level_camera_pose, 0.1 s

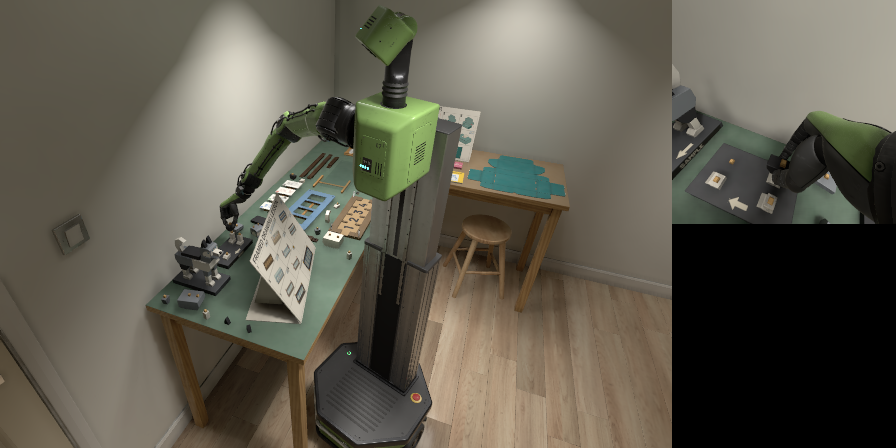R -421 969 1386, 1 92 -39, -93 15 35, 7, tips 16 30 124, 16 59 125, 7 45 62, -10 43 56. Base. Camera 1072, 1 57 82, 100 -2 0
R395742597501592461407515535007t500500500i500500500m500500500r500500500 B500500500

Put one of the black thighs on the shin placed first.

R395743597500591459407515533000t501510498i501490497
